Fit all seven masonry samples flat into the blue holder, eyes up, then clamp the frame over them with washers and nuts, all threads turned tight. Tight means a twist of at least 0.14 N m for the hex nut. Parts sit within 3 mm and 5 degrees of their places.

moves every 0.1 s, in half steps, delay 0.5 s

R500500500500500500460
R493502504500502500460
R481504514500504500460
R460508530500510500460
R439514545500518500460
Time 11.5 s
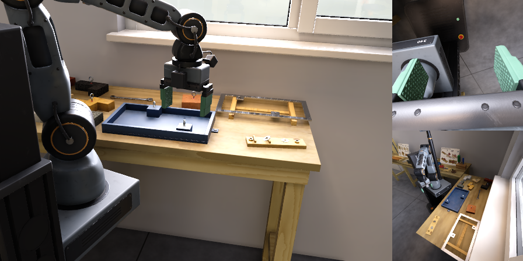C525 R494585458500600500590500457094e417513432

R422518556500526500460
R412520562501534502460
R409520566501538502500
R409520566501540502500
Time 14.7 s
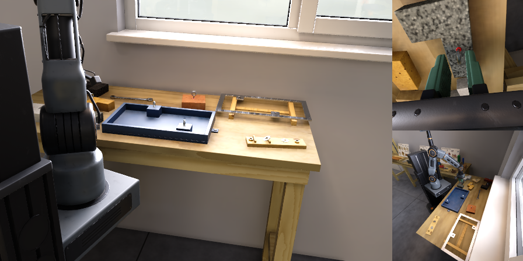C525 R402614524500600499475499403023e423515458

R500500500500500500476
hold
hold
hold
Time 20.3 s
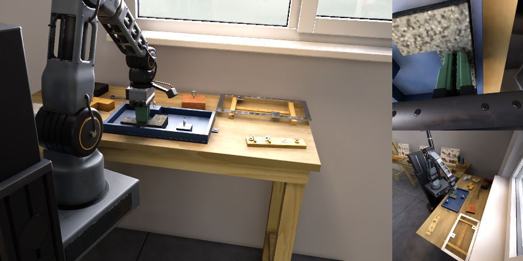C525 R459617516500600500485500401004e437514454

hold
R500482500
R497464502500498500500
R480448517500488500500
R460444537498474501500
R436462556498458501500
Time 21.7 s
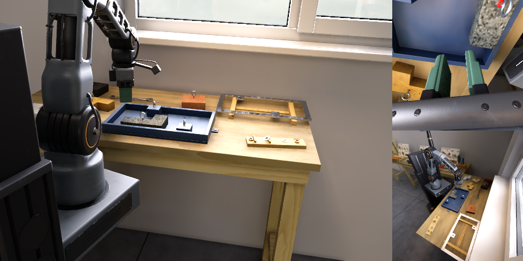C525 R441606531501600499527499404024e433515458

R420508569501448502500
R442514551501464502500
R467516530500480500500
R485510514
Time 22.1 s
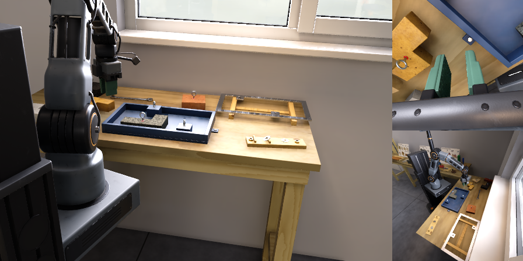C525 R424606546500600499571499430024e428519470

R496504505501498502500
hold
hold
hold
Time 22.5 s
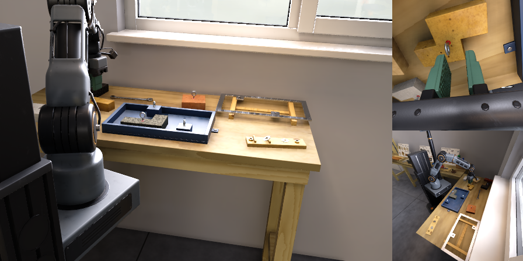C525 R408608560501600499592499462024e422527482

R500510500
R500520500
R498536501
R498544501
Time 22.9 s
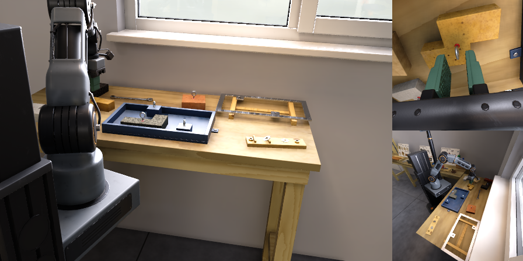C525 R406609561500600499594500465024e421529484

R500540500
R499526498
R500512500
hold
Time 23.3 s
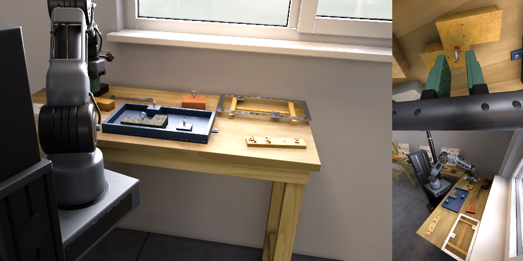C525 R406611561500600499594500465024e421529485

hold
R500498500500500500476
hold
hold
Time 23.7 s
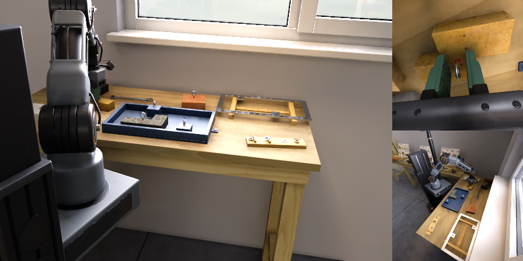C525 R406619561500600499594500465024e421531487

hold
hold
hold
hold
hold
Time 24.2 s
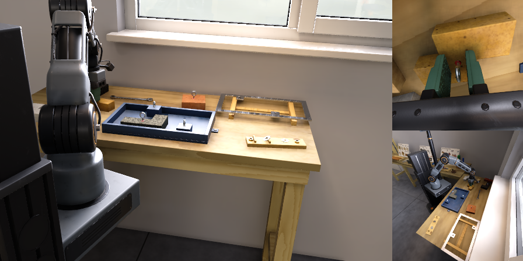C525 R406619562500600499594500465024e421532488

R500484500
R502462499
R502426499502504499500
R508400495500508500500
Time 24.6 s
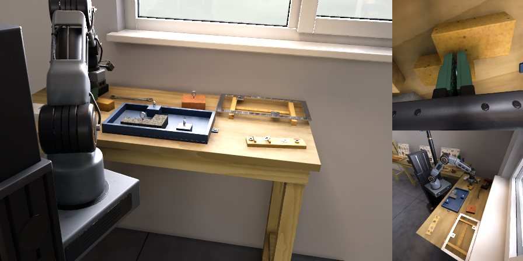C525 R406619562500600499594500465004e421531488

R544416480500518500500
R584448464500530500500
R606476455500540500500
R610490453500544500500
R611496451500548500500
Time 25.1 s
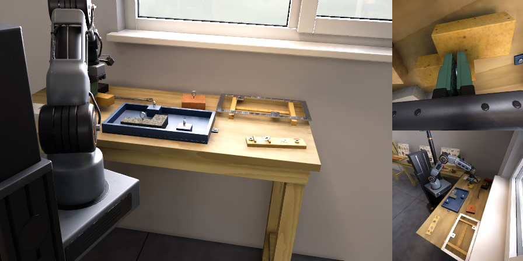C525 R406612561500600500593499464004e421529485

R611496451500552500500
R611498451500554500500
R613498450499556498500
R613498450499556498500
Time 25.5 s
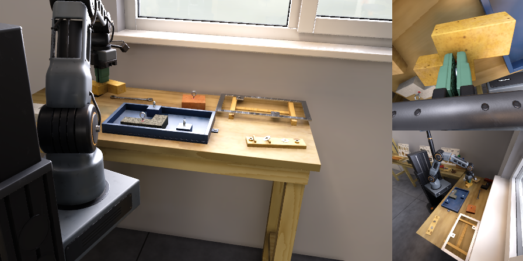C525 R421599555500600500584500446004e427522475

R613496450500554500500
R613498450500552500500
R613498450499550498500
R613498450499546498500
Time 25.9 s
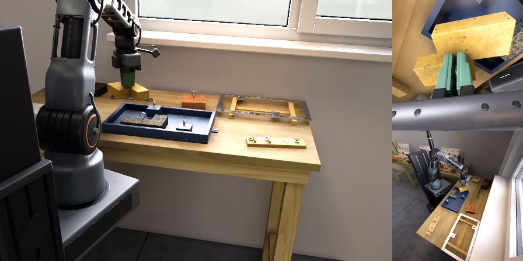C525 R445599544499600500558500418004e435518467

R611502451500540500500
R602516455500532500500
R585532463501524497500
R551540480
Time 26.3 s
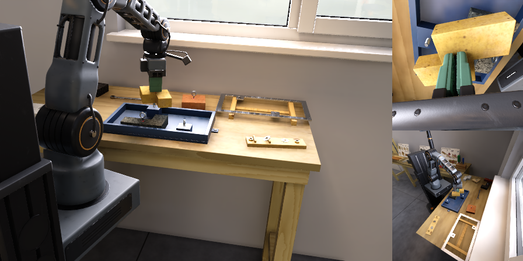C525 R470599534499600500520500402004e441517462

R517538494
R502522499500500500500
hold
hold
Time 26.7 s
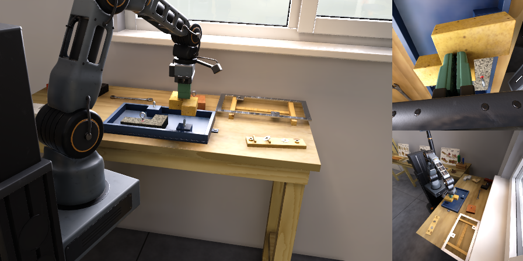C525 R493601523499600500490499400004e448518461

hold
hold
R498498501
R499500503498500501500
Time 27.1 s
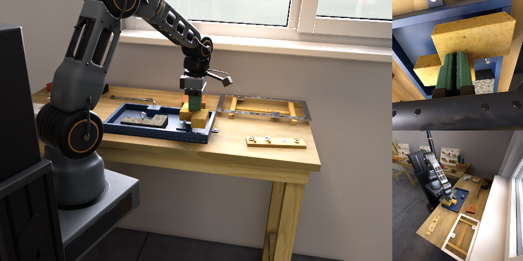C525 R499608521500600500485500401004e452520463

R498504501
R500506500
R500506500
R500508500
R500508500
R500508500
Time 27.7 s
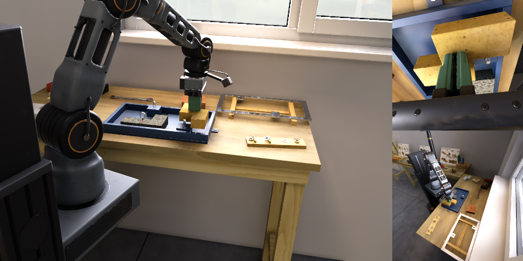C525 R499609521500600499485499401004e452520463

R500508500
R499508498
R499506498
R500506500
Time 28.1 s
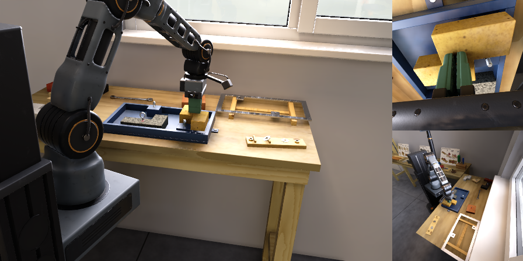C525 R499611521499600499485499401004e453520464

R500508500
R500508500
R500506500
R500506500
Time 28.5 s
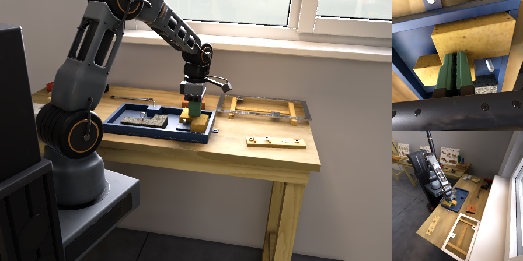C525 R499613521499600499485499401004e454521465

R500506500
R500504500
R499504498501502502520
R499502498
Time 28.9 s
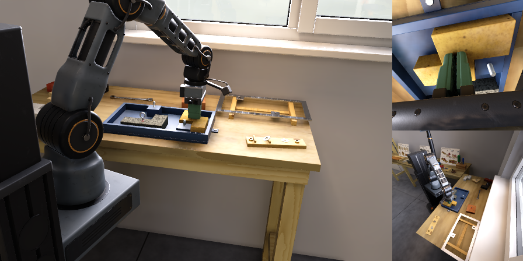C525 R499616521499600499485499401004e454521465

R499502498498500501500
hold
hold
hold
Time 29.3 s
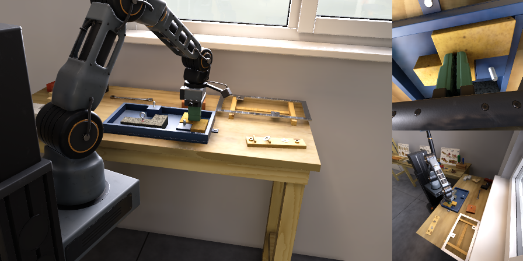C525 R499617521499600499485499401004e455522466

hold
hold
R500482500
R497464502
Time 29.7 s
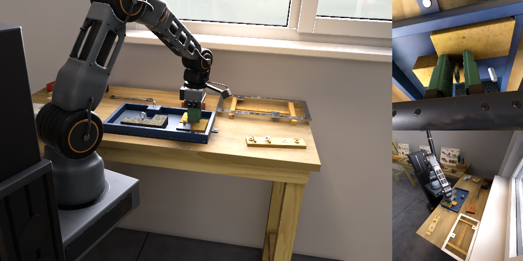C525 R499618521499600499485499401023e455522466

R474450504502494499500
R448446507500486500500
R415462511500480500500
R392486516500474500500
R383498517500468500500
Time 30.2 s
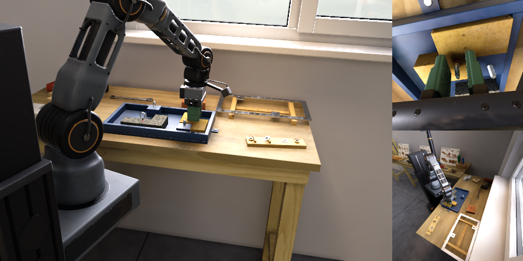C525 R499615521499600499485499401024e454522466

R383500517500464500500
R380500516501460502500
R380500516499458503500
R380500516498456501500
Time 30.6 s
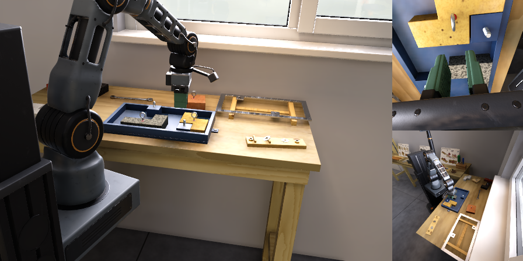C525 R485606523499600500496500400024e447517460

R381502518500454500500
R380502516501452502500
R380500516501452502500
R380500516501452502500
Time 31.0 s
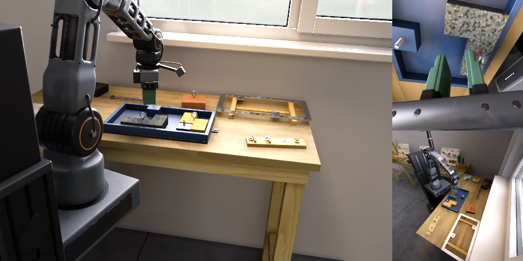C525 R459606526500600500524500403024e437515457

R379502517499452503500
R380502519499454503500
R381502518500454500500
R380500516500456500500
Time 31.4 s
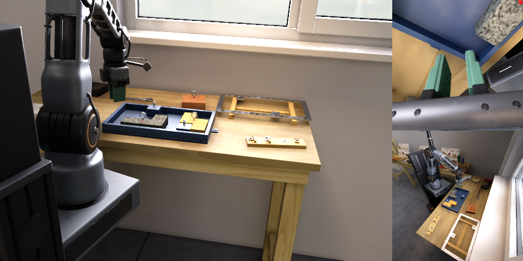C525 R433606530500600499556499417024e431514456

R380500516501458502500
R379502517501462502500
R380502516499466503500
R386504517499470503500
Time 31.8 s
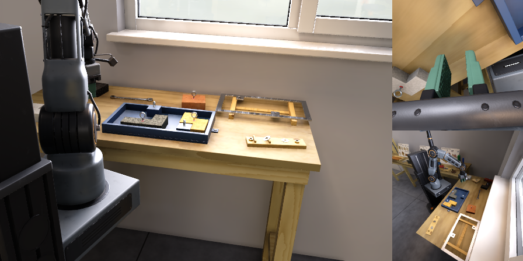C525 R411606533500600499579499438024e425516460

R395508516500474500500
R422512511500482500500
R455516507501490502500
R483510503
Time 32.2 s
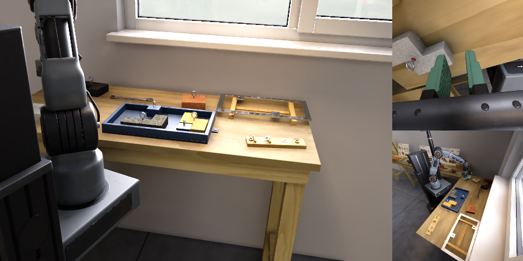C525 R382606536501600500595499468024e416519467

hold
hold
R500500500
hold
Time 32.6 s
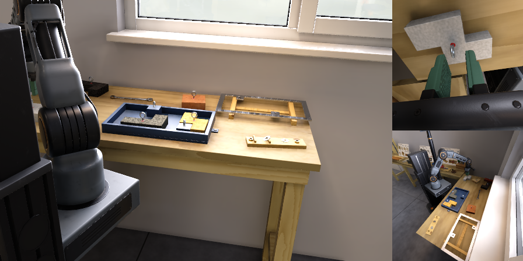C525 R362608539501600499599499485024e406526474

hold
R500510500
R500520500
R502536499
R502546499
R502540499
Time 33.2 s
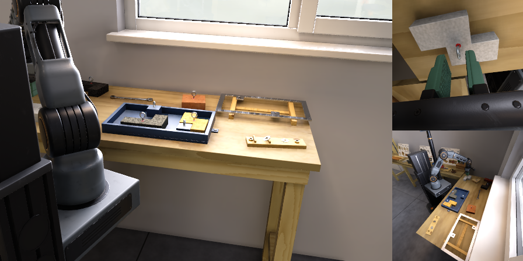C525 R361609539500600500599500485024e405526475

R500526500
hold
R500502500
R500500500500500500476
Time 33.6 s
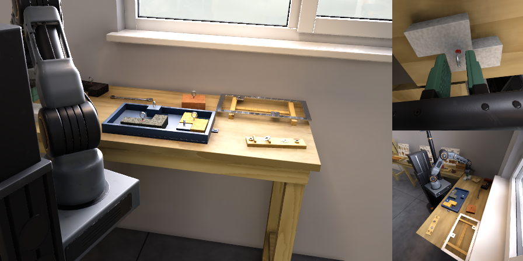C525 R361614539500600500599500485024e404528476

hold
hold
hold
hold
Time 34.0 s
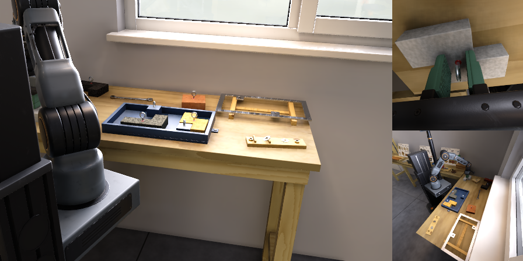C525 R361619539500600500599500485024e403529478

hold
hold
hold
R500484500
R500464500
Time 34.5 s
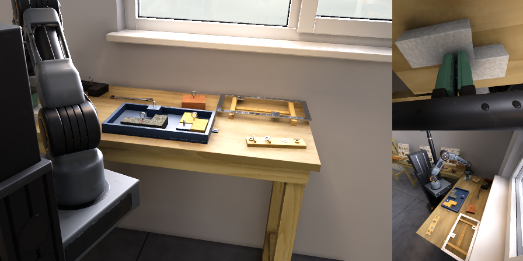C525 R361619539500600500599500485004e403529478

R500434500500502500500
R507414500500506500500
R539420499500518500500
R577442499500530500500
R602470497498538501500
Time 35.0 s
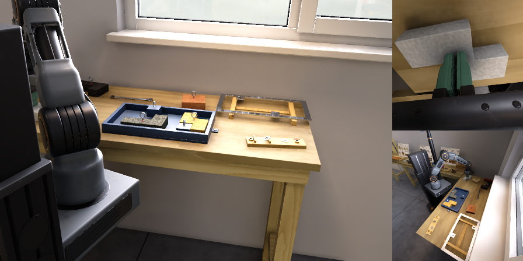C525 R361617539500600500599500485004e403529477

R611490496500542500500
R615500499499548498500
R617500498499552498500
R617500498500554500500
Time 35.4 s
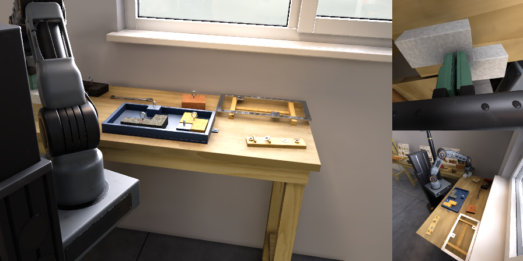C525 R367601539500600500597500476004e407524472

R616500496500556500500
R617500498499558498500
R617500498499558498500
R617500498501558497500
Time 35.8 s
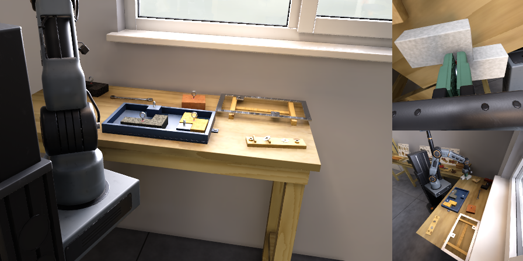C525 R391599539500600499583500445004e418518466

R617500498501556497500
R617500498500552500500
R617500498500550500500
R617502498499546498500
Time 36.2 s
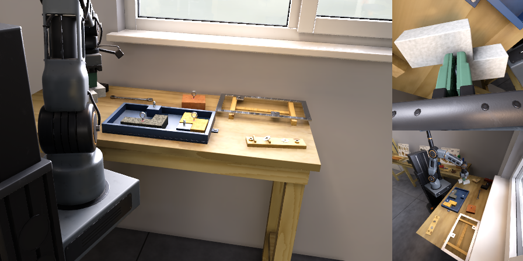C525 R416599538499600499553500415004e426516462

R615506499499540498500
R603522499499530498500
R584538499501522497500
R547542499
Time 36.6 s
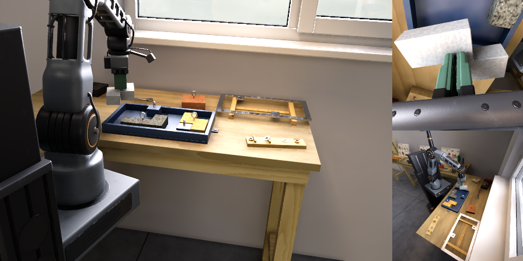C525 R441599537499600500515500401004e432515460

R516536499
R501522502500500500500
hold
hold
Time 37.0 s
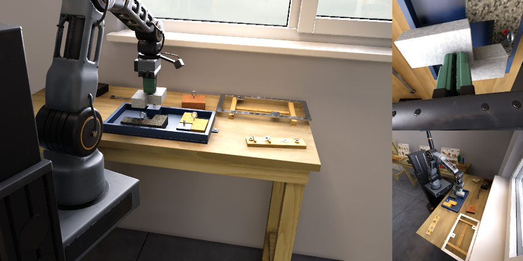C525 R464602537499600499488499401004e439517464

hold
hold
R501500497
R501502497501500502500
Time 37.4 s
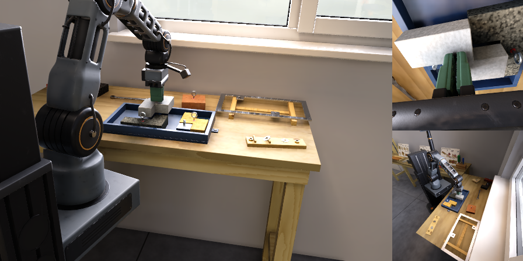C525 R468608537500600499485499401004e442519467

R502506499
R500508500
R500510500
R500510500
R500510500
R500510500
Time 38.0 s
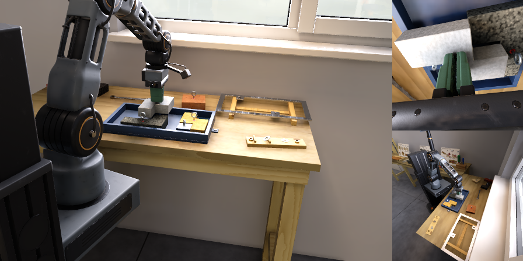C525 R468608537499600500485500401004e442519467

R500510500
R500510500
R499508498
R499508498
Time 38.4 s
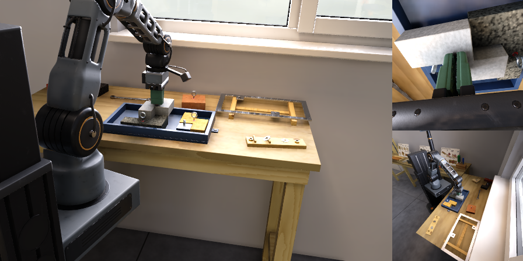C525 R468611537499600500485500401004e442519468

R500510500
R502510499
R502510499
R500510500
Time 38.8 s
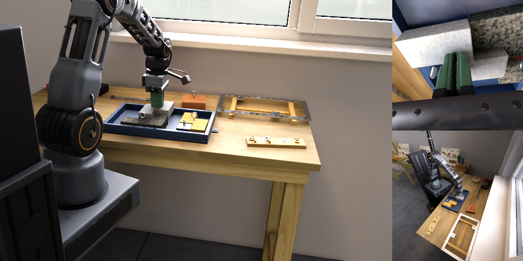C525 R468613537499600500485500401004e443520469

R500508500
R500506500
R500504500502500499520
hold
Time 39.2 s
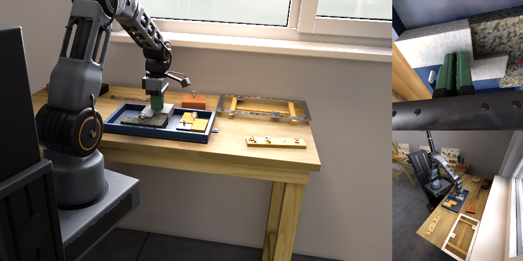C525 R468615537499600500485500401004e443520470

hold
hold
hold
hold
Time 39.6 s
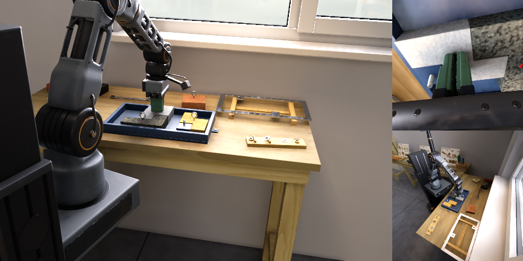C525 R468617537499600500485500401004e443521471

hold
hold
R500482500
R497464502500498500500
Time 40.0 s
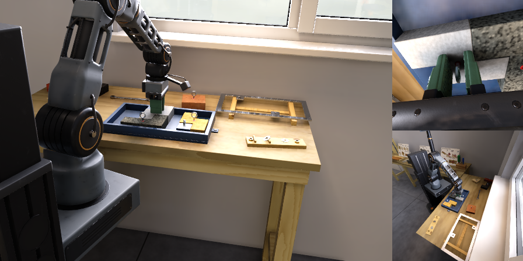C525 R468618537500600500485500401024e443521471

R478450509500494500500
R452446521500486500500
R422464534500476500500
R400486544498468501500
R390500547498462501500
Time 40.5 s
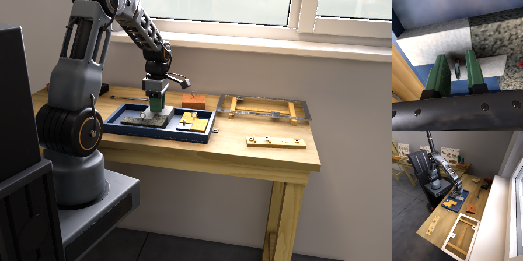C525 R468615537499600501485501401024e443520470

R390500547500458500500
R392500546500454500500
R390502547500452500500
R392502549501452502500
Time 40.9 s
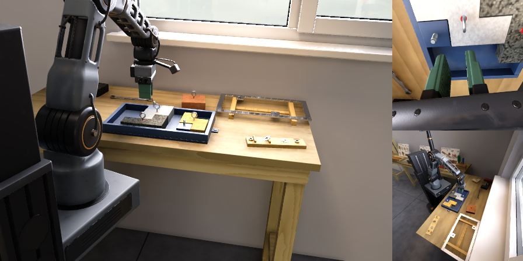C525 R455606542500600501499501400024e439519468

R390500547501450502500
R390500547500450500500
R390502547500452500500
R392502546501456502500
